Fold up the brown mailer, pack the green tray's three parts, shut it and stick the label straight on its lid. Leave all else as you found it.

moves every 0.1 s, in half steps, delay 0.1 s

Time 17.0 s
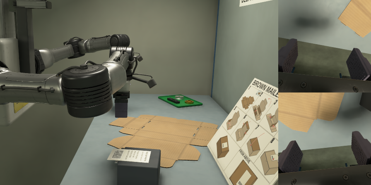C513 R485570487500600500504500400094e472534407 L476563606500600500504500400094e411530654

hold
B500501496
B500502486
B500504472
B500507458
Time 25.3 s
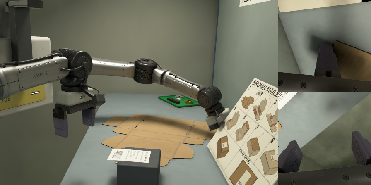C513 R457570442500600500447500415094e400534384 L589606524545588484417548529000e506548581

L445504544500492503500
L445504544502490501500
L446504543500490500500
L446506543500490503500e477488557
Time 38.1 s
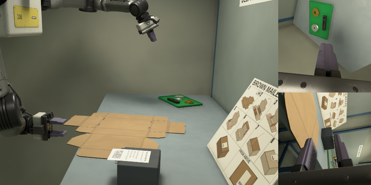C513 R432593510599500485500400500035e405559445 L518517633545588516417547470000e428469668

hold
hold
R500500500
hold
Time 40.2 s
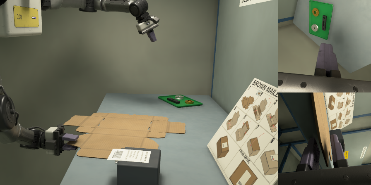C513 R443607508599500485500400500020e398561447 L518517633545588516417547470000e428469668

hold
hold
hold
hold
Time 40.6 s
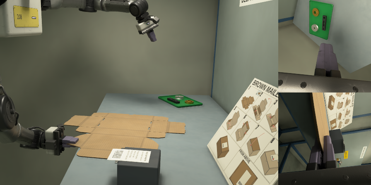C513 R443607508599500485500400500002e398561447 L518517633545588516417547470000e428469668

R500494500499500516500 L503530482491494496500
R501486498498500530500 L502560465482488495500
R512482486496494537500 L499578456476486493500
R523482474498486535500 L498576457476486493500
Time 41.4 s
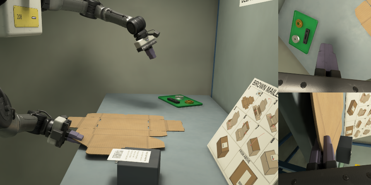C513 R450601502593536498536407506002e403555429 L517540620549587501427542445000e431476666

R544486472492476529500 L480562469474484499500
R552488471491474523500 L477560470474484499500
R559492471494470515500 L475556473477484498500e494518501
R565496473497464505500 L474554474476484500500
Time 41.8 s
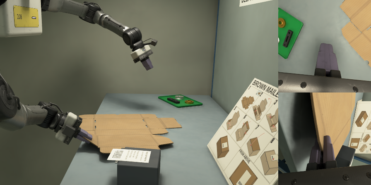C513 R459599496584553511550416519002e411545417 L513552613551586491435531430000e431482666

R569500475499462502500 L472552478476484500500
R568502479500462500500e545448468 L469552481476482503500
R568500486499464502500 L468548483476482503500
R569500495497464500500 L467546484477482501500
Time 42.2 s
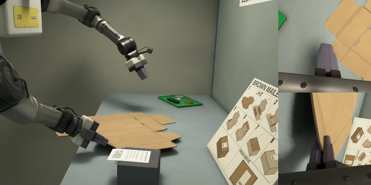C513 R473599491577554534544416532002e420534408 L507563609551584483444517419000e429486666

R570500500498464499500 L463544486477482501500
R566500507500462500500 L461544490476482503500
R565500511500462500500 L462540491476482503500
R570500519502458501500 L461540493478480504500
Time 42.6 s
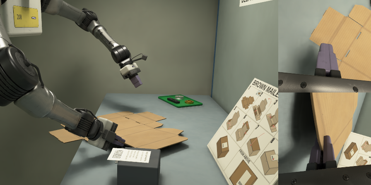C513 R487599492567554551535417543002e428527407 L499572606553581476455502410000e426491666

R569500524499458502500 L461538493478480504500
R572498533503454502500 L462536495478480504500
R567498537502456501500 L460532499478480504500
R556500542500458500500 L453532501479480505500
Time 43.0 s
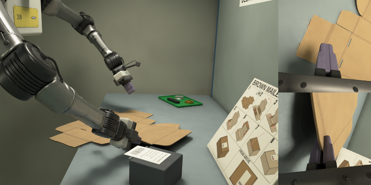C513 R500599497550554568522417551002e437525412 L491580605554579471469486406000e420496667

R554498548500460500500 L453532504479480505500
R546502556500464500500 L454530507479480505500
R539502559500464500500 L447530509481480506500
R537500562498462499500 L444528510481478506500
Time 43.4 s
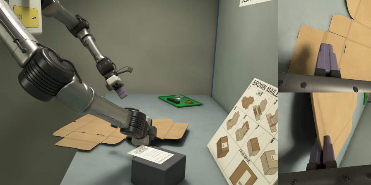C513 R511599507528554580506416554002e444529425 L481587606556576467484471406000e413500669

R535500566498464499500 L445524513481478506500
R527500565498466499500 L446522514481480506500
R514500544498478499500 L466514510488488504500
R506500516 L486506502
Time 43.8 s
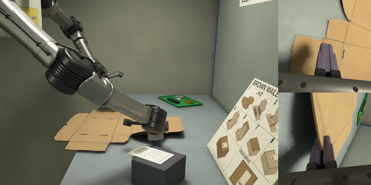C513 R517598520506554584492416554002e453530446 L470592609557574466499459409000e403503670

hold
hold
hold
hold
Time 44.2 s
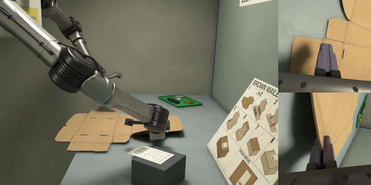C513 R517599520506554584491417554002e454529450 L469592609557574465499458409000e402503670

R502500501
R500500503 L500500500
hold
hold
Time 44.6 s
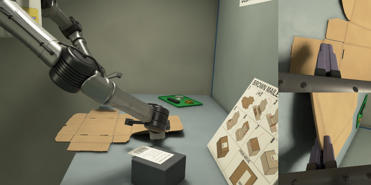C513 R517598521506554584491417554002e454529450 L469592609557574465499458409000e402503670

hold
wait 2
Le485512497
Le473518496
Le469522495
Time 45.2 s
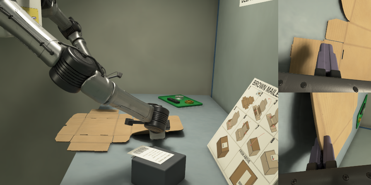C513 R518598521506554584491417554002e454529450 L469592609557574465500458409000e401504670

Le472520495
Le470522494
Le470524491
Le466526489
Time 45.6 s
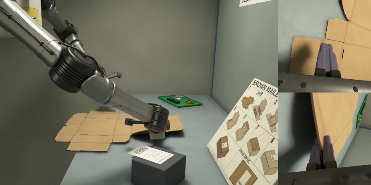C513 R517599521506554584491417554002e454529450 L469592609557574465499458409000e395508669

Le468528487
Le464530485
Le463532484
hold
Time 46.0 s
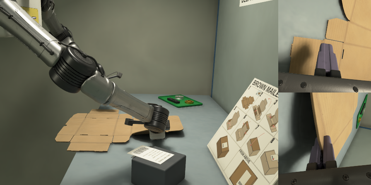C513 R517598521506554584491417554002e454529451 L469592609557574465499458409000e388513667

hold
hold
hold
hold
L500520503
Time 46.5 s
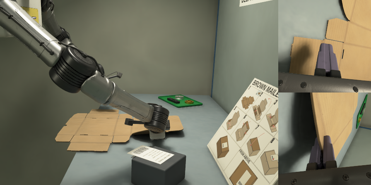C513 R517599521506554584491417554002e454529451 L469592609557574465499458409000e385516665

L503540507
L502548504
L500542503
L500534500
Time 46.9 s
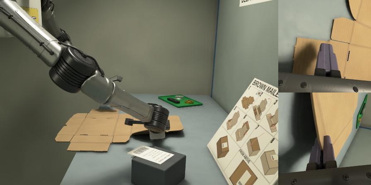C513 R517599521506554584491417554002e454529450 L469598610557574465499458409000e386519663

L500524500
L500522500
L500522500
hold
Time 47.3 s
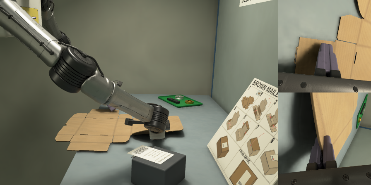C513 R517599521506554584491417554002e454529450 L469604610558574465499458409000e386522661

L499518502
hold
hold
Re494508501
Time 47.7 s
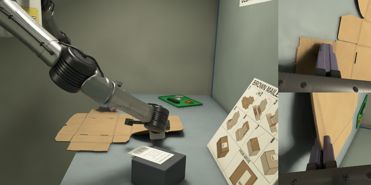C513 R517599521506554584491417554002e454529451 L469604610558574464499457410000e386522661

Re488516504
Re484522506
Re481524506
Re480526511
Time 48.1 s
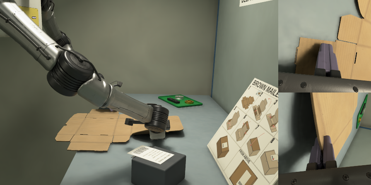C513 R518599521506554584491417555002e452532451 L469604610558574464499457410000e387522661

Re479524512
R500500500e481524513
Re481524516
Re482522519
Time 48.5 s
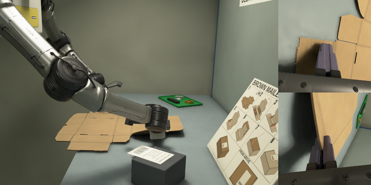C513 R518599521506554584491417555002e448536454 L469604610558573464499457410000e387522661

Re482520522
Re481520523
Re483520525
Re484516526
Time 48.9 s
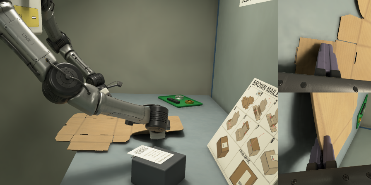C513 R518598521505554584491417555002e444540458 L469604610558573464499457410000e387522661

hold
hold
hold
hold
R500500500499502504500
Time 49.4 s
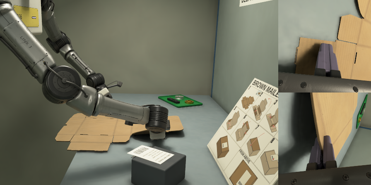C513 R518599521506554584491417554002e442542461 L470604610558574464499457410000e387522661

R498498499501502506500
R496484499507500493500
R491470499515498479500
R488462496519498469500
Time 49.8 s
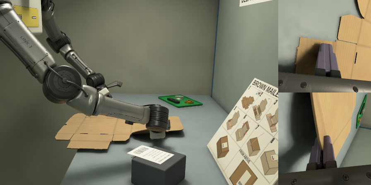C513 R517597521505553585491416553002e442543461 L470604610558574464499457410000e387522661

R485460497520496468500
R485460497521496466500
R482462497521494466500e460526494
R480464498520494468500
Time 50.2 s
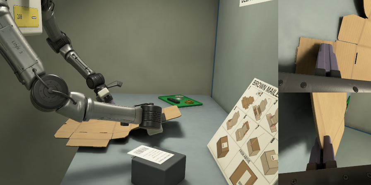C513 R515589521513539591470414541002e434548456 L470604610558574464499457410000e387522661

R480466498520494468500
R477466498520492468500
R474466499520490468500
R471468499518490467500
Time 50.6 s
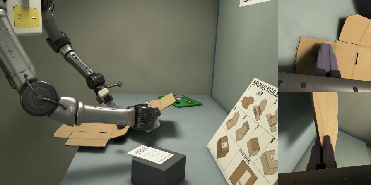C513 R511582520514524596448419528002e427552455 L470604610558574464499457410000e387522661

R470470501518488467500
R468472500518486467500
R466470500517486468500
R463472501516484467500
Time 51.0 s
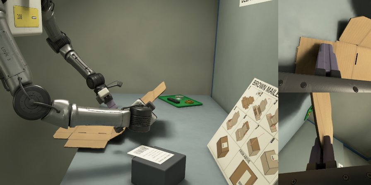C513 R505576520509510599428432514002e423554454 L470604610558574464499457410000e387522661

R460474501514484466500
R456474501510490465500
R450474502505496465500
R444476503504498463500e447520495
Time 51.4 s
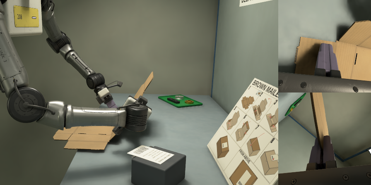C513 R497570520501502600413451502002e418556453 L470604610558574464499457410000e387522661

R444480503502498462500e446518497
R443484502502498462500
R441488500502498462500
R440492502502498462500
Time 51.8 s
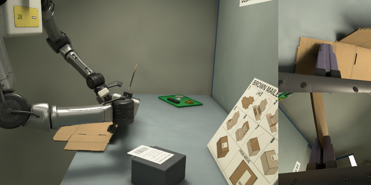C513 R486565520501501600403476501002e407560451 L470604610558574464499457410000e387522661

R440496502502498462500
R440502502502498462500
R440506502502498462500
R439510504502498462500
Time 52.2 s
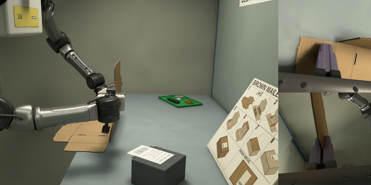C513 R475564520501501600400504501002e396562449 L470604610558574465499457410000e387522661

R437516503501498464500
R437522503501498464500e442504506
R438528501501498464500e443504509
R440536502501496464500
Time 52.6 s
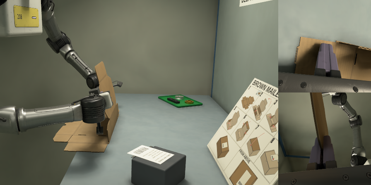C513 R463565520502501600405531502002e384563448 L470604610558574465499457410000e387522661

R441542500501496464500
R446548501500496466500
R450552502500496466500
R454556502498498467500
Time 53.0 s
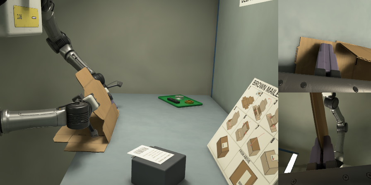C513 R451570520502500600418557502002e372562449 L470604610558574465499457410000e387522661

R456554501497498466500
R458556500497498466500
R463560501497498466500
R464564499497498469500
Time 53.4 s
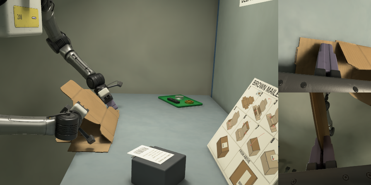C513 R442579521502499600438578502002e365562451 L470604610558573465499457410000e386522661

R468566500494496474500
R478550500492496490500
R487530498
hold
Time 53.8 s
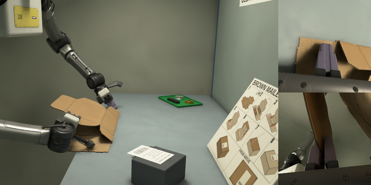C513 R437588521502497600460591504006e362561453 L470604610558574465499457410000e386522661

hold
hold
R496512499492498514500
R503494500492498526500e505500496
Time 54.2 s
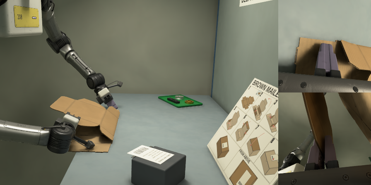C513 R437588521502497600460591504006e362561453 L470604610558574465499457410000e386522661

R516474499491498540500
R524464500493496549500
R530464499495496550500
R536466498496498548500
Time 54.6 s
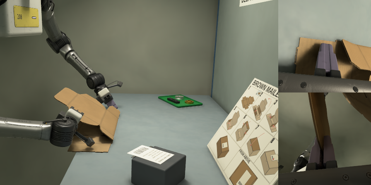C513 R440582521502498600445583502002e363561452 L470604610558573465499457410000e387522661

R542464500497498547500
R544466499498498545500
R549468500499498543500
R549472500497498542500
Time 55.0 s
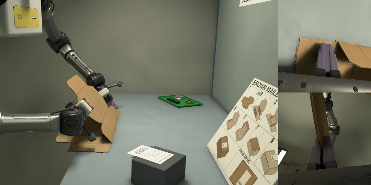C513 R448574521501500600423564501002e370562449 L470604610558573465499457410000e386522661

R552476499497498542500e551504504
R554480499500500542500e553504508
R556482500500500542500 L492512497
R558488501499500540500 L470484491507500500500
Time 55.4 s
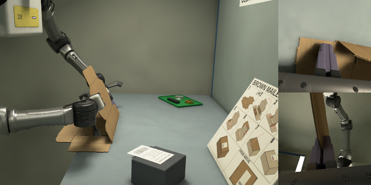C513 R458567520501500600409541501002e380563449 L470604610558573465499457410000e387522661

R558490501499500540500 L444458483514500498500
R553496501499500540500 L415460472516498494500
R555500502499500540500 L402482466515498493500
R556504500499500540500 L395502461515498493500
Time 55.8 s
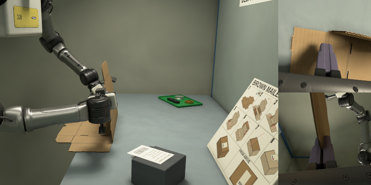C513 R470564520501500600401515501002e392563449 L460598607559575470499464407000e374522660

R552506499500500539520 L393506462516498494500
R533506501499500526500 L393506462516498494500
R513506495 L394508460515498493500
R501506457 L393512457515498493500
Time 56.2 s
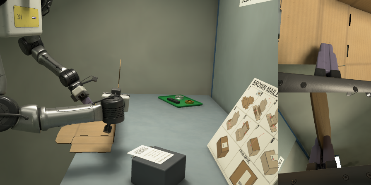C513 R480564520500499600400491500002e401561450 L439598599563575479498474403000e349525649

R496504422497500500540e489494460 L399518452516498494500
R481504436490492490540 L420534437516498494500
R464504478484482484540 L442548433513498495500
R471504504488486486540 L468536455508500496500
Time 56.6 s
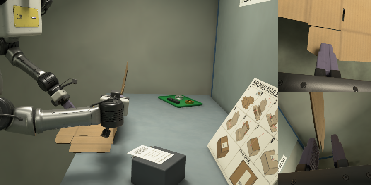C513 R478564509499502600400492499030e400560444 L418602589566574488499486401000e326526627

R489502505495494494540 L489514485
R499502504500498500540
R502500504502500501536
R501500498500500500500
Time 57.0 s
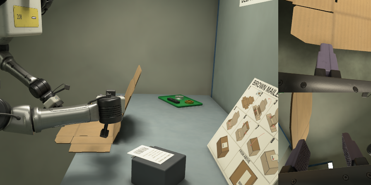C513 R475565510492508599400498492066e400559441 L414607584568573491499489401000e321528616

hold
hold
hold
R478504504491490491500 L487530469507498497500
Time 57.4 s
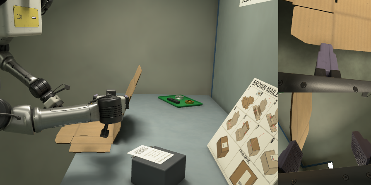C513 R475565510492508599400498492093e400559441 L414607584568573491499489401000e321528616

R459506506484482481500 L481556440512498496500
R448506501478476475500 L512552430515498496500
R452506503478476475500 L556528454513500495500e533552435
R457508516480476476500 L556510486511500495500e532538478
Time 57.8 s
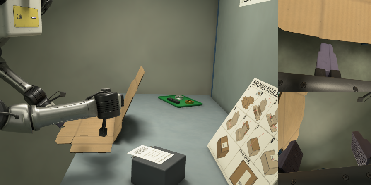C513 R468566510483519597402507482093e399558438 L413614574569572497499496400000e319533598

R457510523480476476500 L524502500e515516496
R457514523477476477500
R464514526477476477500
R480514535478476475500
